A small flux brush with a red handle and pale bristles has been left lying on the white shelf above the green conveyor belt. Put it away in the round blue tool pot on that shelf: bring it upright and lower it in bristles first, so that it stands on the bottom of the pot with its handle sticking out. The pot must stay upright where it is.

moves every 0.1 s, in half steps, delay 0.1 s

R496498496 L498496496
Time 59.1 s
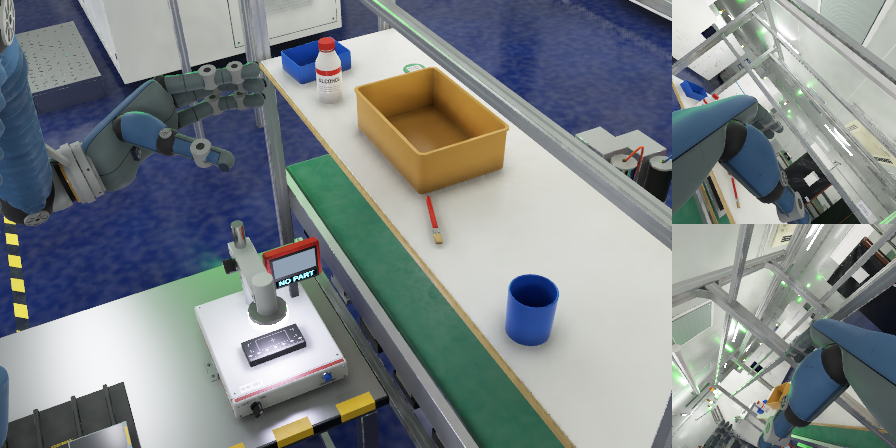C538 R564615330444505583582487556154t526483696i537667699m507668700r478668694e549607152 L455628480599497486487517402154t526517696i537333699m507332700r478331694e408555404

Li499500500m500503500
Li496500500m500531498r500517502
R498496496 Li493500499m501569477r500566490
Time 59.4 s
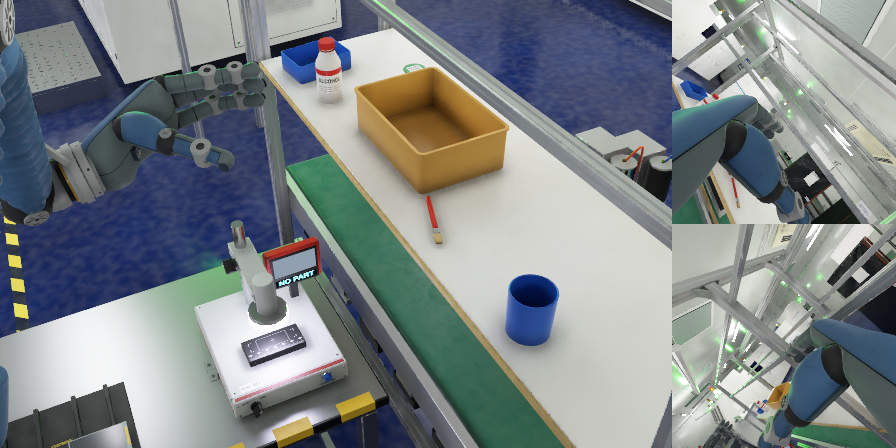C538 R564615330444505583581487556154t526483696i537667699m507668700r478668694e548607152 L455628480599497486487517402154t526517696i537333698m507333700r478331694e408555404

Li492500499m503583440r502592454
Li494499499m503557434r504574417
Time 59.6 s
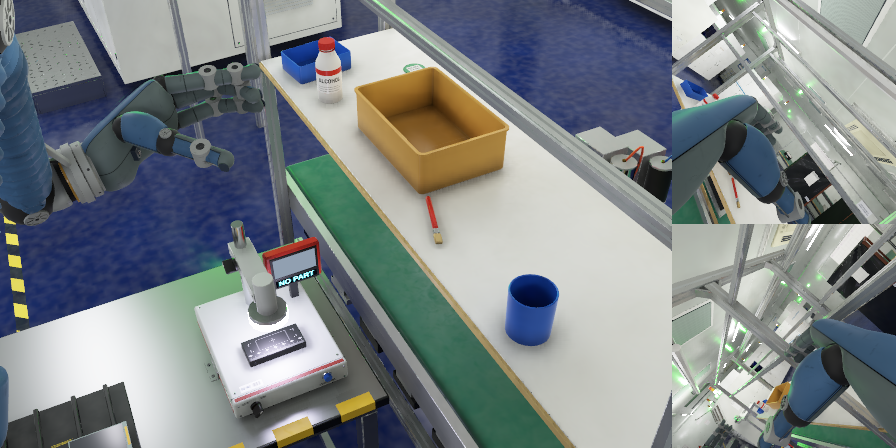C538 R564615330444505583582487556154t526483696i537667699m507668700r478668694e548607152 L455628480599497486487516402138t526517696i533334698m507373693r478362694e408555404

Lm502522456r504532430
Li499500500m501505484
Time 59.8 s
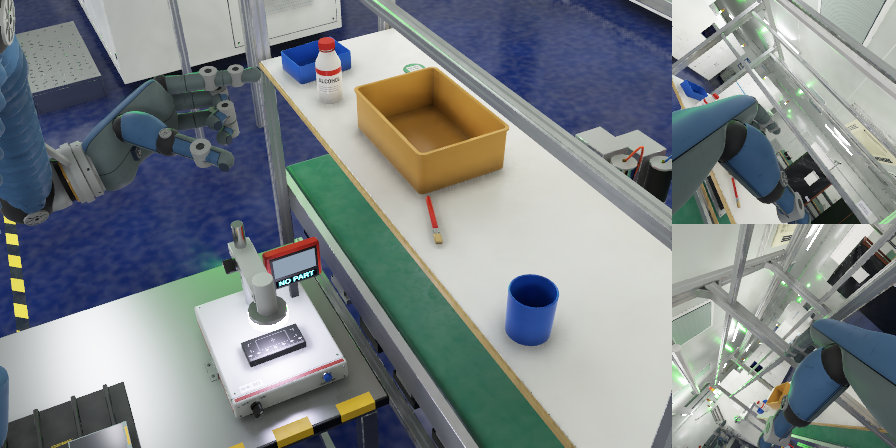C538 R564615330444506582581487556154t526483696i537667699m507668700r478668694e548607152 L455628480599497486487516402113t526517696i528333697m510425642r480430642e408555404

Lm501501490r500500491
Lt500499500i500501500
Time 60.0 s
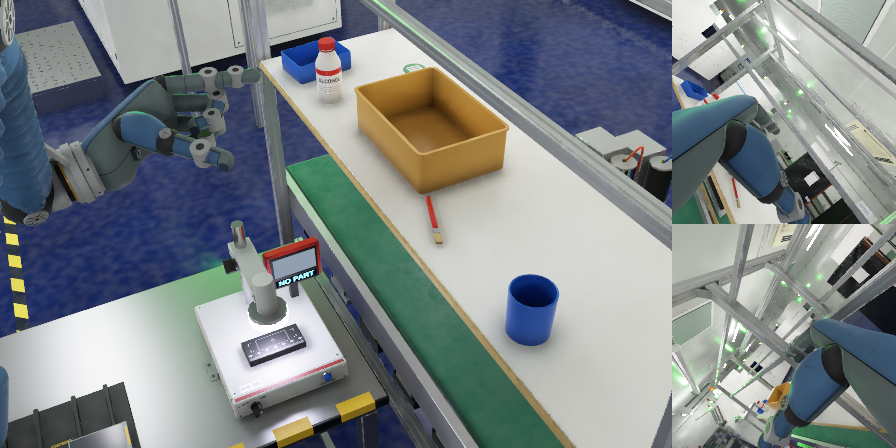C538 R564615330444505583581487556154t526483696i537667699m507668700r478668694e548607152 L455628480599497486487516402111t527518696i527332697m510429627r482436609e408555404

L504500500504502502500t500491502i500509503m500500496
L514506505508504507500t500485502i500513502
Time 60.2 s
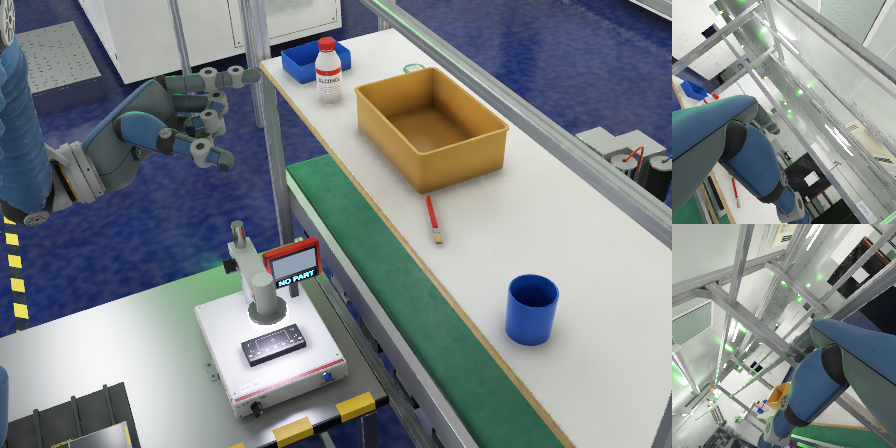C538 R564615330444505583581487556154t526483696i537667699m507668700r478668694e548607152 L455628480599497486487516402110t527518696i527333698m511430621r482436607e408555404

L525516514513506515500t500487501i500517501
L537524521516508521500i500511499
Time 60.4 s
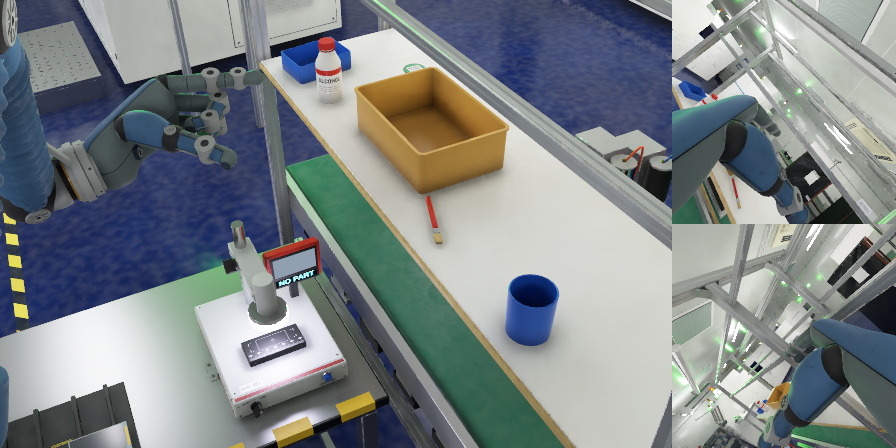C538 R564615330444505583582487556154t526483696i537667699m507668700r478668694e548607152 L456628480599499485485518403098t526510698i527342700m511430620r482436607e409555405

L546532528520510526500t500497500i500511500
L552536530524512528500i500514500
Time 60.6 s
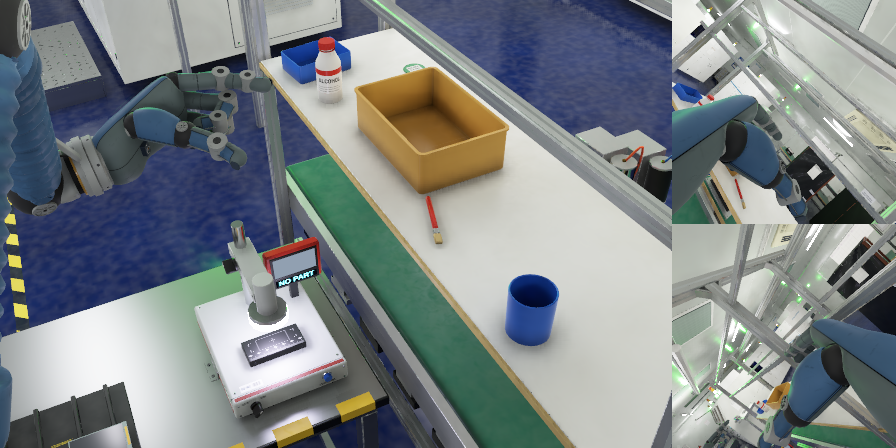C538 R564615330444505583582487556154t526483696i537667699m507668700r478668694e548607152 L459631482598506482481522404085t527502700i527352699m511430620r482436607e412557407

L556538532526510530500t500496498i500514500
L556540532528510532500t500490500i500512500
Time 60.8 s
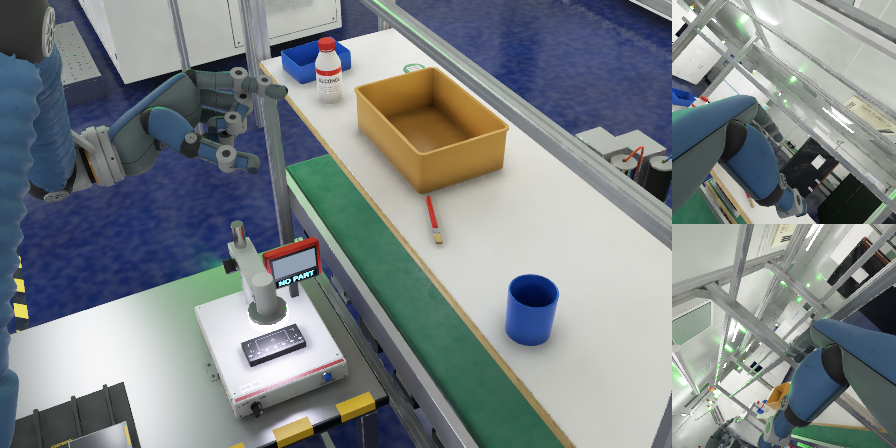C538 R564615330444505583582487556154t526483696i537667699m507668700r478668694e548607152 L464636485596516478475527407080t527501698i527360700m511430620r482436607e417560409

L558540532528510532500t500488500i500513497
L558542534528510530500t500488500i501512492
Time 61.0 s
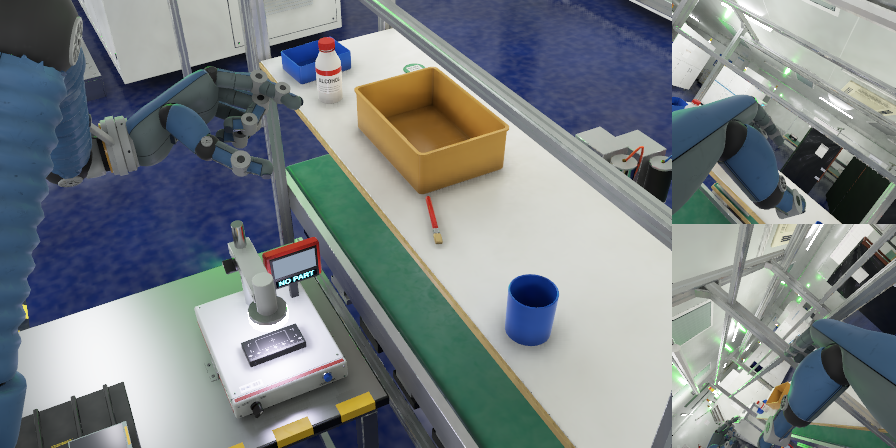C538 R564615330444506583582487556154t526483696i537667699m507668700r478668694e548607152 L469640489593527476468532411071t527496698i527369700m511430620r482436607e422562410

L559542537528510530500t500489500i503512483
L559544537530510530500t500489500i503511483
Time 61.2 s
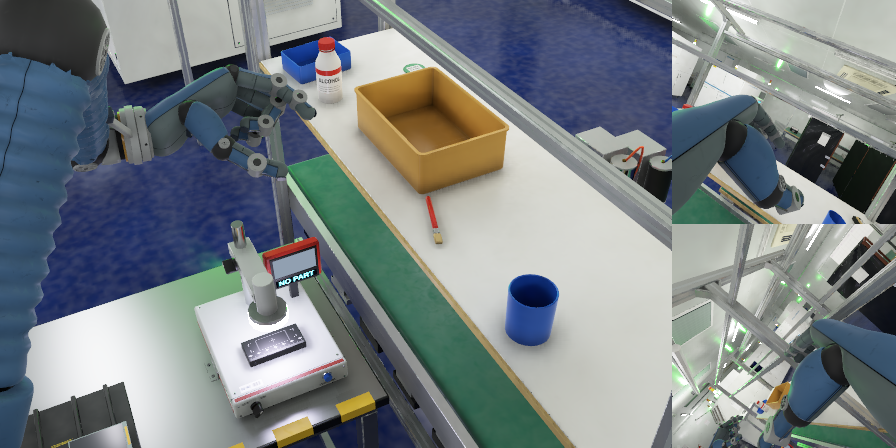C538 R564615330444506583582487556154t526483696i537667699m507668700r478668694e548607152 L474645492589539475460536415058t527488698i527379695m511430620r482436607e427565412

L559542539530510530500t500489500i502510489e576546508
L559542539530510528500t500490494i500503496
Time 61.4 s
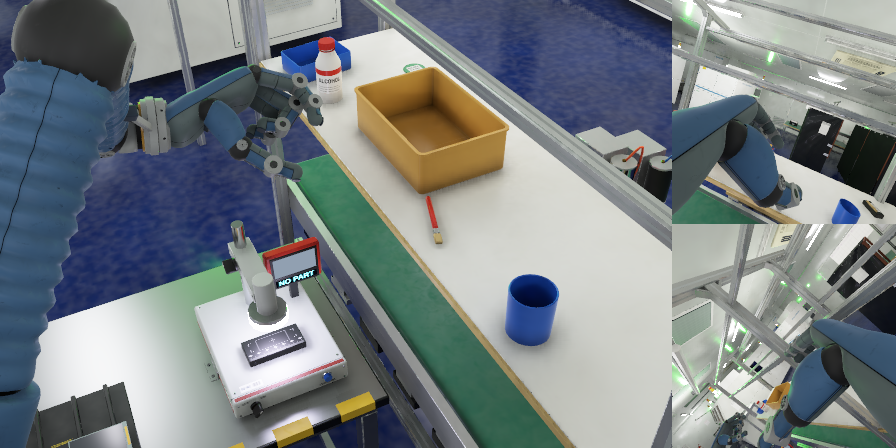C538 R564615330444506583582487556154t526483696i537667699m507668700r478668694e548607152 L480650496583549474453539421047t527481698i530388682m511430620r482436607e433569413

L559544539530512528500t501489488i500504499
L559544537530512526500t502489483
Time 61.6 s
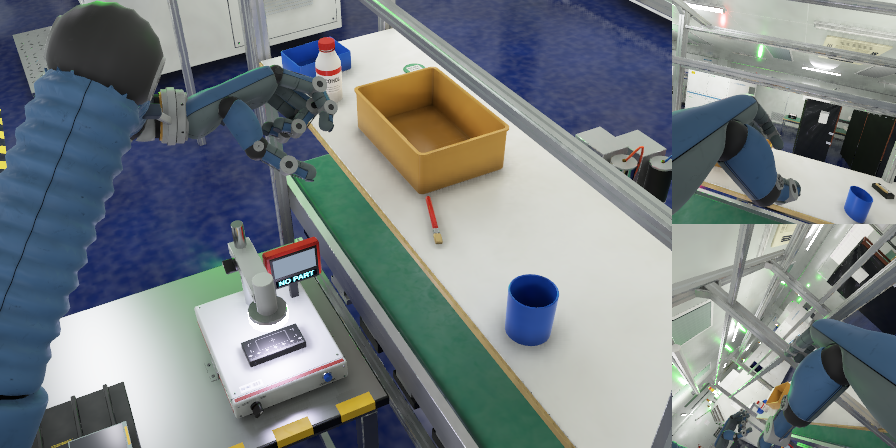C538 R564615330444506583582487556154t526483696i537667699m507668700r478668694e548607152 L485655500577559476446540427037t527474697i531392678m511430620r482436607e439573414

L557544536530512528500t502488484i500502500
L557542536530512528500t501490490
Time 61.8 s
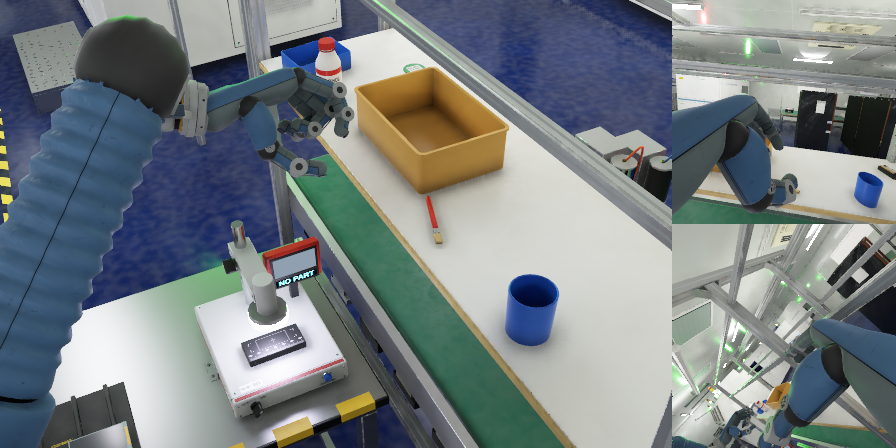C538 R564615330444506583582487556154t526483696i537667699m507668700r478668694e548607152 L490661504570568477438542433028t528466686i531393678m511430620r482436607e444577415

L555542536530512528500t500499503i501505498m500500498r500500498
L555542536528512530500t500505503i500501500m500501500r500500499
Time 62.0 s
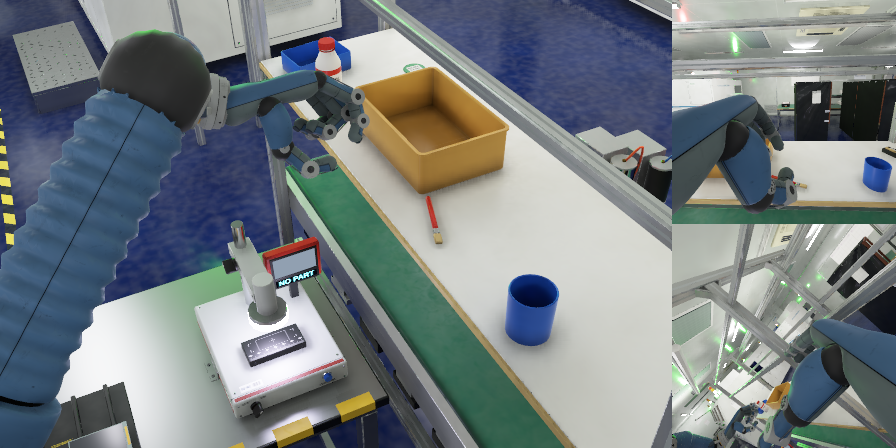C538 R564615330444506583582487556154t526483696i537667699m507668700r478668694e548607152 L495666508562576480431541440021t529458677i531394678m511430620r482436607e449582416

L553542536528512530500t500500498i500499501
L553540536528512530500m500500501r500500501
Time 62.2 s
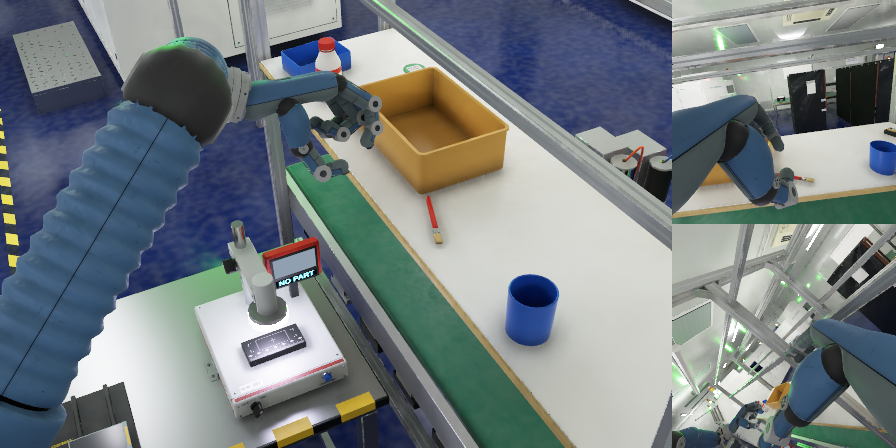C538 R564615330444506583582487556154t526483696i537667699m507668700r478668694e548607152 L500670512553583483424538447022t529461681i531396677m511430619r482436606e453586416

L551540536528512530500i500499500
L549540536528512532500t500497499
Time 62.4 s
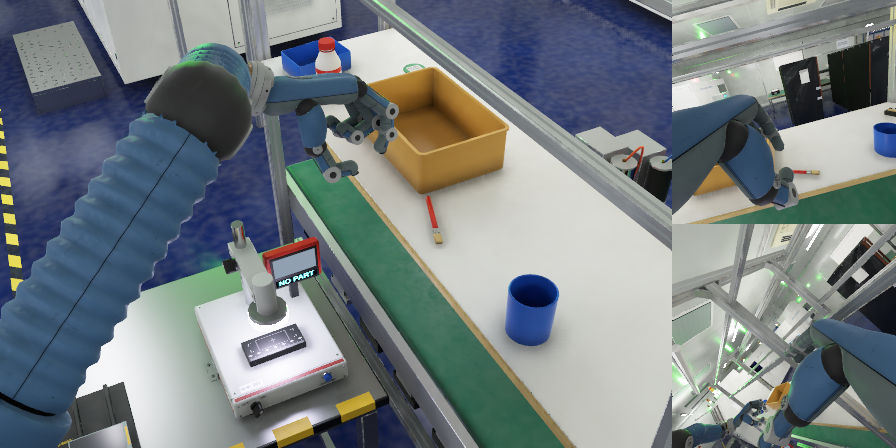C538 R564615330444506583582487556154t526483696i537667699m507668700r478668694e548607152 L504675516544589487418534454021t529459677i531394679m511431620r482436606e457591416

L547538536526512532500
L545536535526512532500
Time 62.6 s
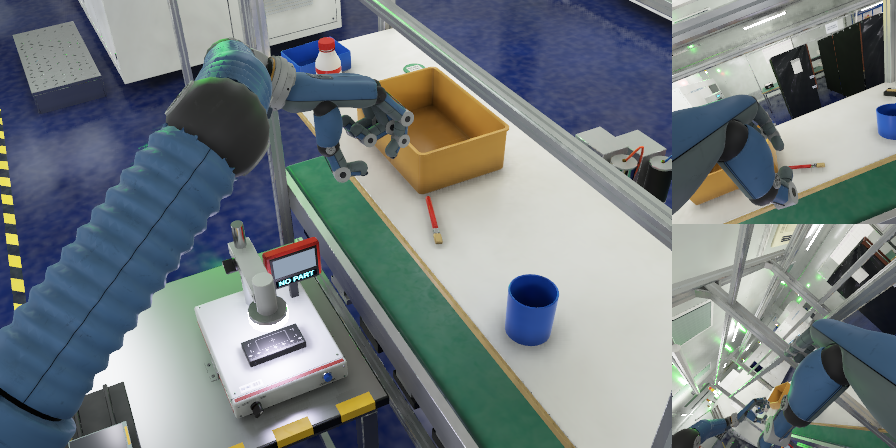C538 R564615330444506583582487556154t526483696i537667699m507668700r478668694e548607152 L508680520533594492412528461020t529458676i531394678m511430620r482436607e461596417

L544536531526512532500
L538536529528514532500
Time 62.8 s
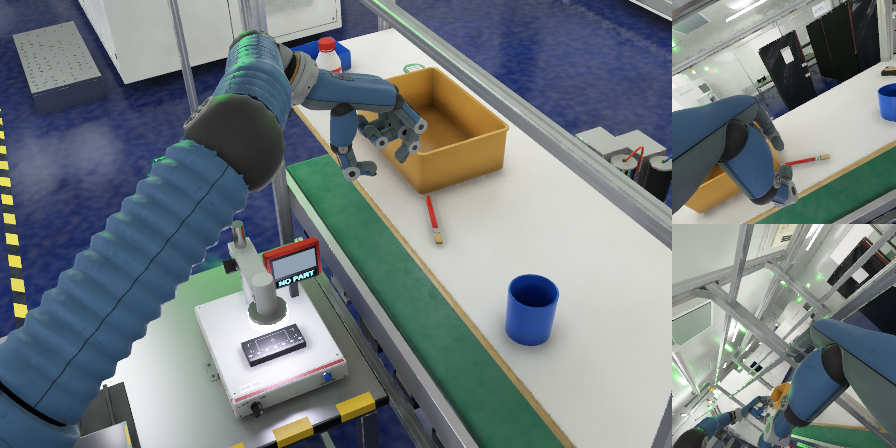C538 R564615330444506583582487556154t526483696i537667699m507668700r478668694e548607152 L512684524523597497408521467018t529456676i531394678m511430620r482436607e465602417

L532530522526512528500
L523524514524512524500
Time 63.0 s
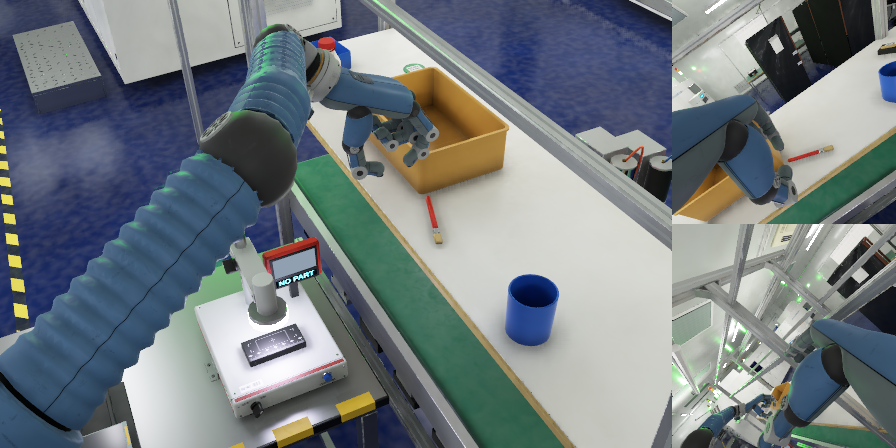C538 R564615330444506583582487556154t526483696i537667699m507668700r478668694e548607152 L515688528512599503405512473018t529456676i531394678m511430620r482436607e468607417

L514516505521510518500
L508508501517508513500
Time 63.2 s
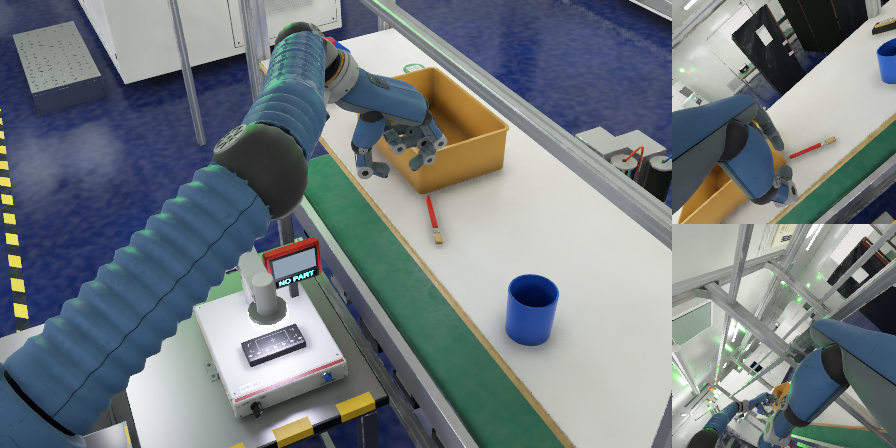C538 R564615330444506583582487556154t526483696i537667699m507668700r478668694e548608152 L517691530503599510403505477018t529456676i531394678m511430620r482436607e470611417

L502502498
L500498496506502504500
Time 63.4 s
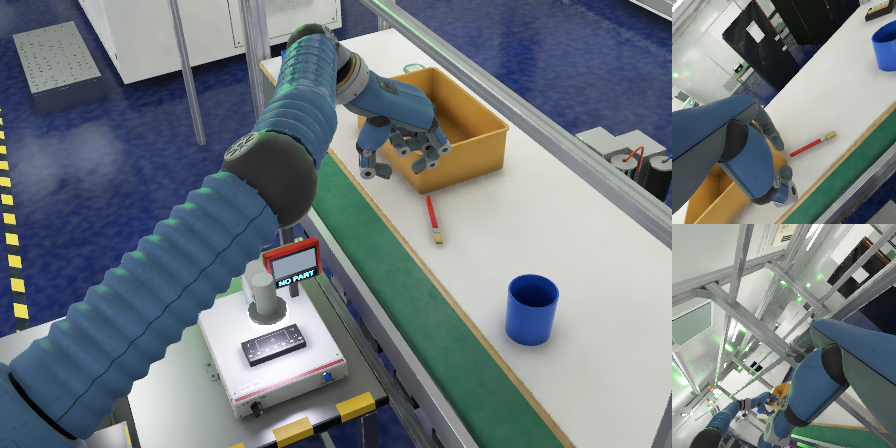C538 R564615330444506582581487556154t526483696i537667699m507668700r478668694e548607151 L518692531498599515402501480018t529456676i531394678m511430620r482436607e472612415

hold
hold
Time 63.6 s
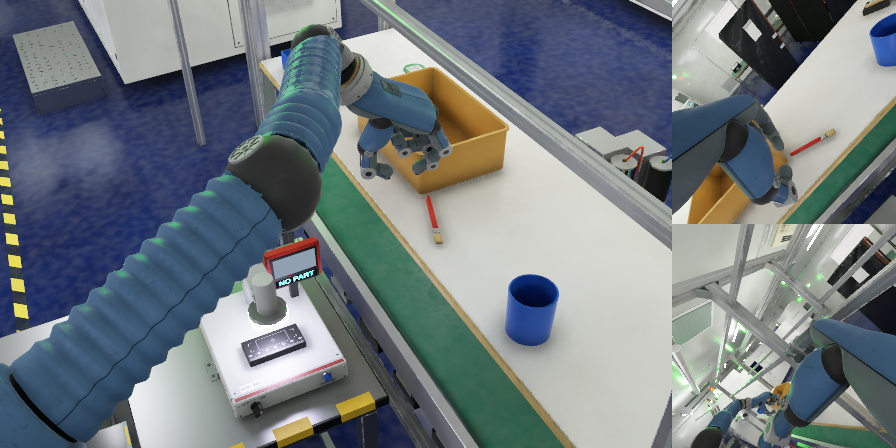C538 R564615330444505582581487556154t526483696i537667699m507668700r478668694e548607151 L518693531497599517402500481018t529456676i531394678m511430620r482436607e473612414

hold
hold
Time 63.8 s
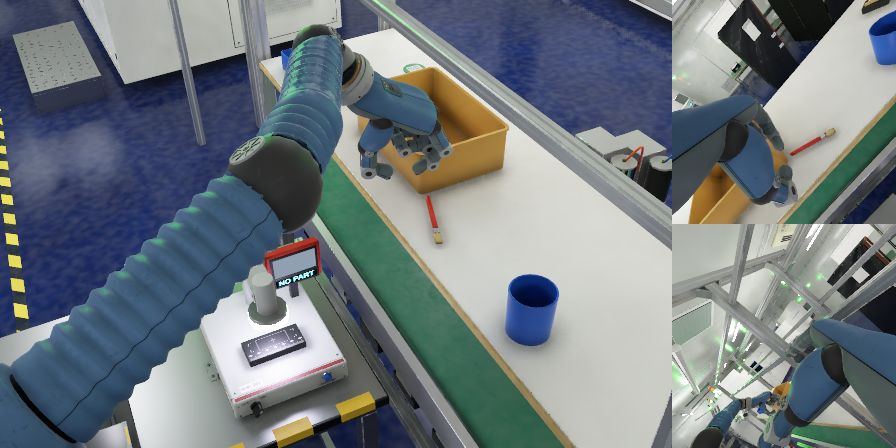C538 R564615330444506582581487556154t526483696i537667699m507668700r478668694e548607152 L518693531497598517402500481018t529456676i531394678m511430620r482436607e474612414

hold
hold
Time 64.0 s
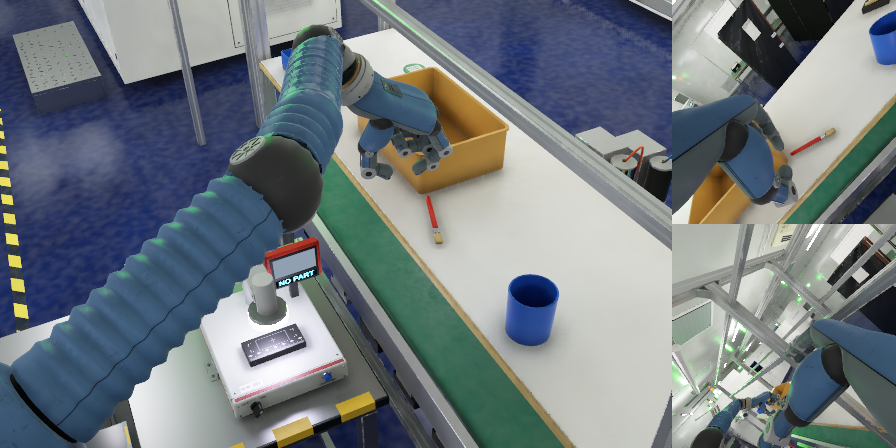C538 R564615330444506582581487556154t526483696i537667699m507668700r478668694e548607152 L518693531497598517402500481018t529456676i531394678m511430620r482436607e474612414

L495492492
L495492492
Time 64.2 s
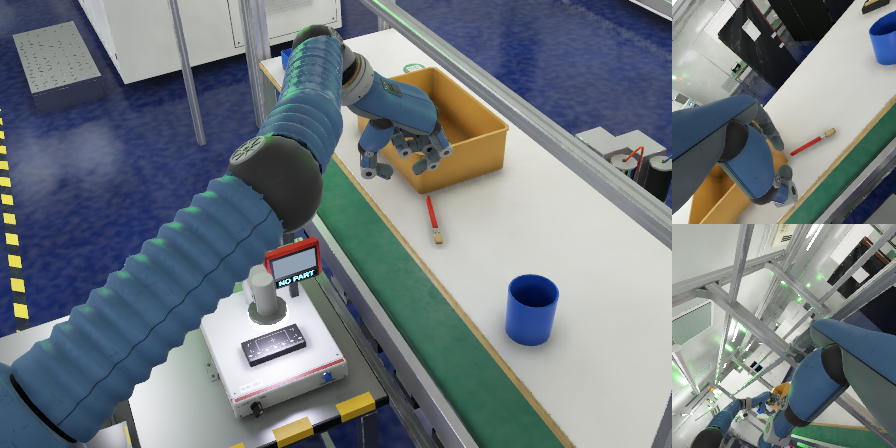C538 R564615330444506582581487556154t526483696i537667699m507668700r478668694e548607152 L518693531497598517402500481018t529456676i531394678m511430620r482436607e474612414

L495492492
hold
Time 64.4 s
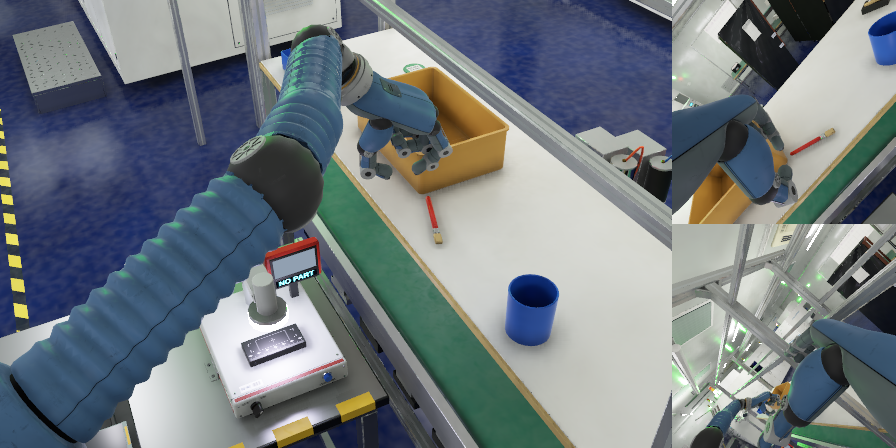C538 R564615330444506582581487556154t526483696i537667699m507668700r478668694e548607152 L518693531497598517402500481018t529456676i531394678m511430620r482436607e474612414

hold
L507504492
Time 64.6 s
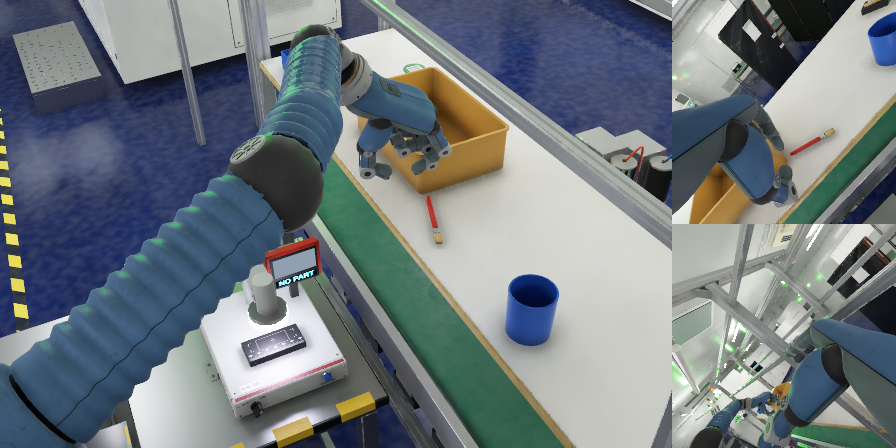C538 R564615330444505582581487556154t526483696i537667699m507668700r478668694e548607152 L518692531497598517402500481018t529456676i531394678m511430620r482436607e474612413

L517516489500498500500
L527528484
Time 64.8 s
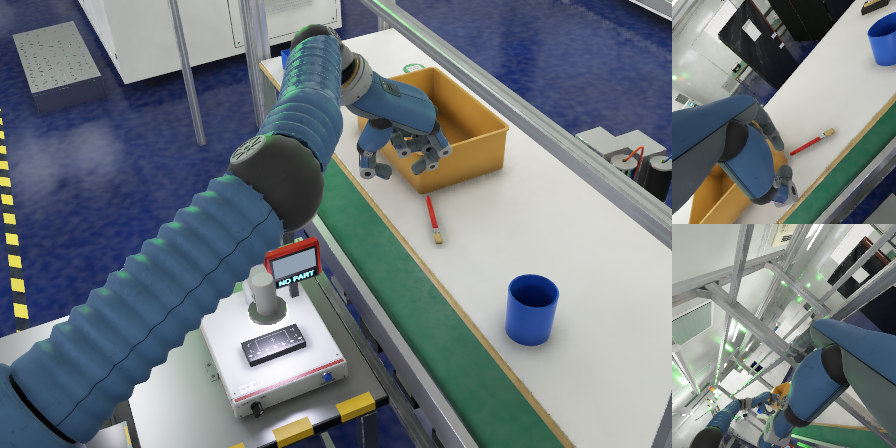C538 R564615330444506582581487556154t526483696i537667699m507668700r478668694e548607152 L518693530497598517402500481018t529456676i531394678m511430620r482436607e474612413

L536534481
L544546477
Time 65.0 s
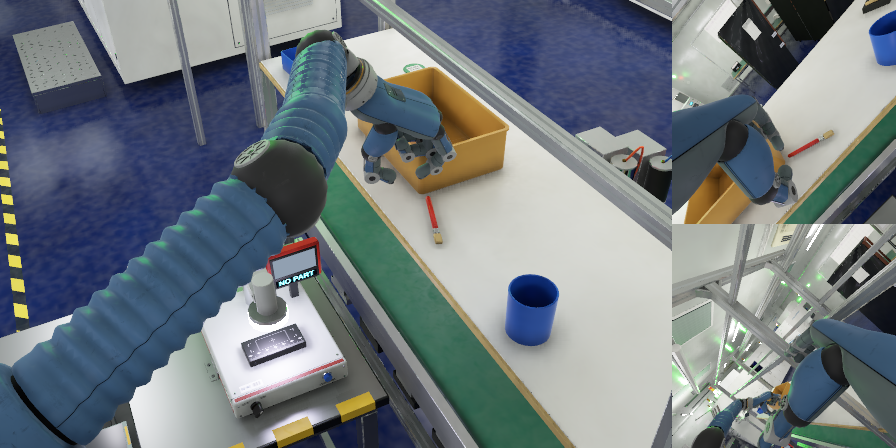C538 R564615330444506582581487556154t526483696i537667699m507668700r478668694e548607152 L520695530497598517402500480018t529456676i531394678m511430620r482436607e475613413

L552554474
L546554475
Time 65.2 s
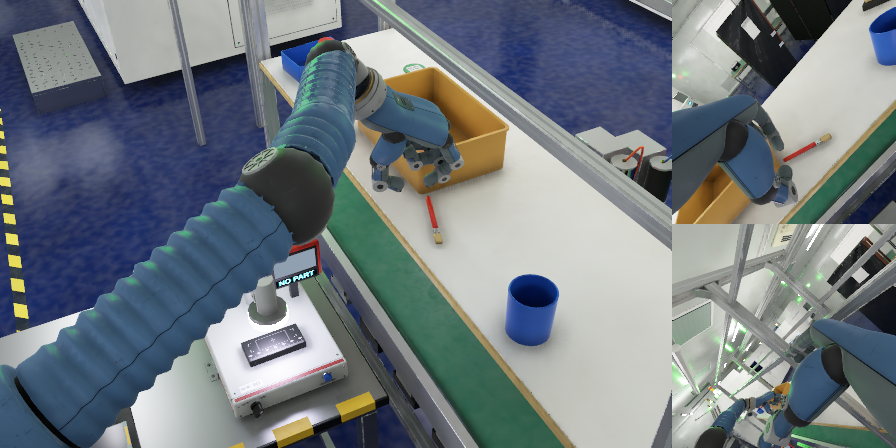C538 R564615330444506582581487556154t526483696i537667699m507668700r478668694e548607152 L524700528496598517402500480018t529456676i531394678m511430620r482436607e477616412

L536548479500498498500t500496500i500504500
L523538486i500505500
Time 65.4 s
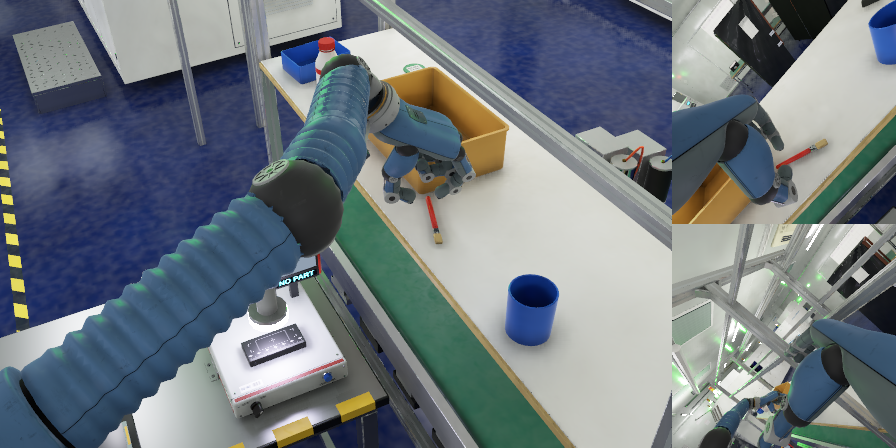C538 R564615330444506583581487556154t526483696i537667699m507668700r478668694e548607152 L530705526496599517402499480018t529456676i531394678m511430620r482436607e479619411

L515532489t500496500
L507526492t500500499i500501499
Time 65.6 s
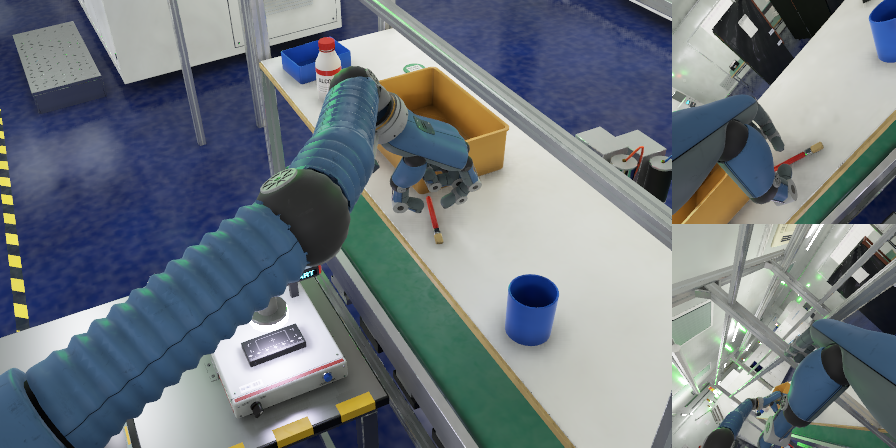C538 R564615330444506582581487556154t526483696i537667699m507668700r478668694e548607152 L532710525496599517402500480014t529453676i531397678m511430620r482436607e481621410

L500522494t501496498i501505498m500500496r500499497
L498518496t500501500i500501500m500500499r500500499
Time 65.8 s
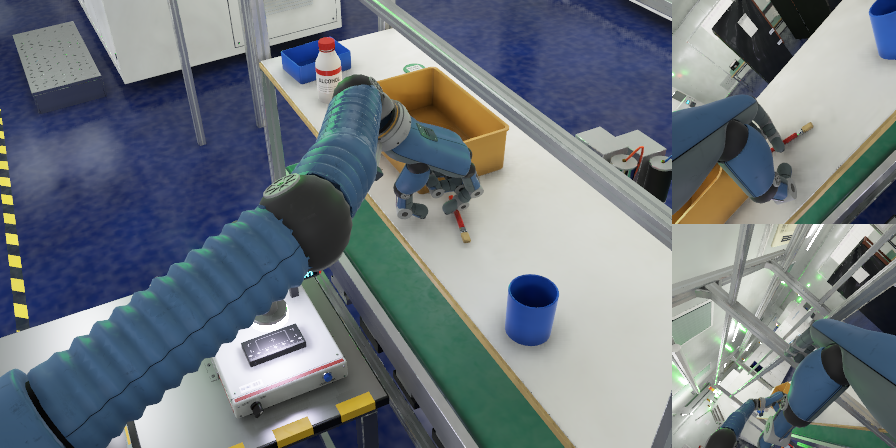C538 R564615330444506582581487556154t526483696i537667699m507668700r478668694e548608152 L533713525497599516402500480012t530452676i532398678m511430620r482436607e481623410

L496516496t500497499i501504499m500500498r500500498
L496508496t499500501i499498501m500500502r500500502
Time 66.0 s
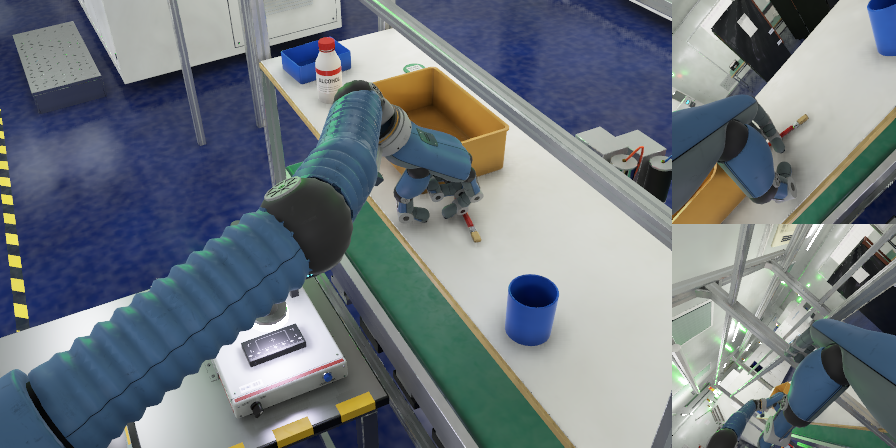C538 R564615330444506582581487556154t526483696i537667699m507668700r478668694e548608152 L533715525497599517402500480009t530451675i532401677m511430617r481435605e481624410

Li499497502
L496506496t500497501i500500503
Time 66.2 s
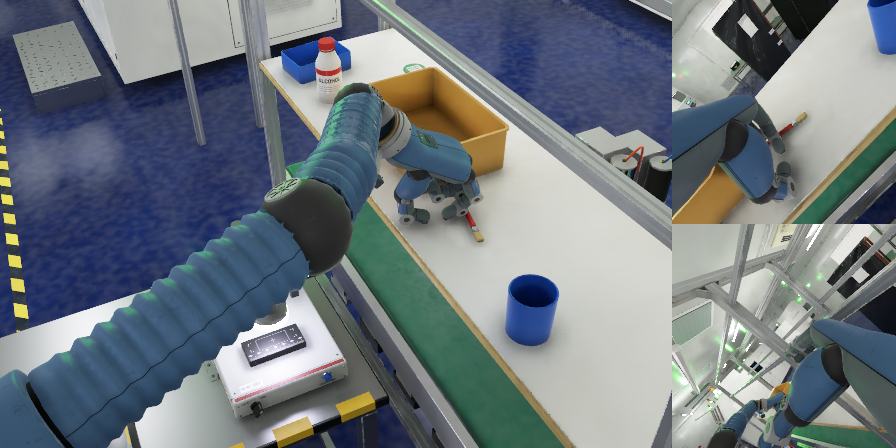C538 R564615330444505582581487556154t526483696i537667699m507668700r478668694e548607152 L534715525497599517402501479008t530450675i532402676m511430618r482435605e481624410

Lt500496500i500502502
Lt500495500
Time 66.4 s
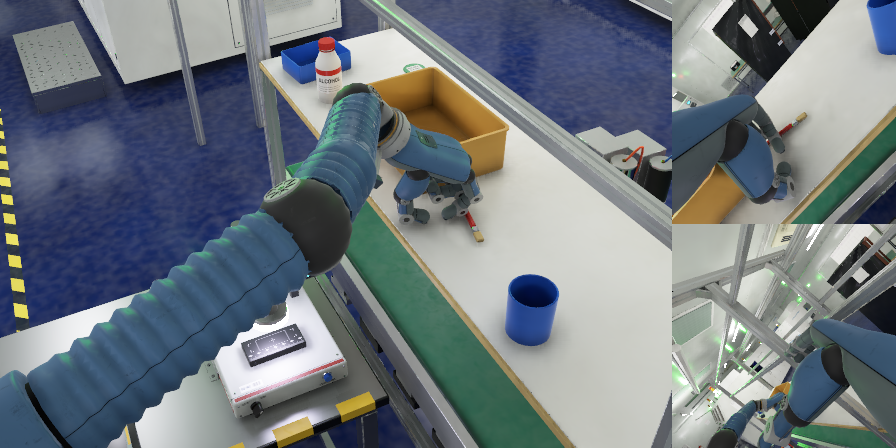C538 R564615330444505582581487556154t526483696i537667699m507668700r478668694e548607152 L534715525498599517402501479007t529449676i532402677m511430619r481435607e481624410

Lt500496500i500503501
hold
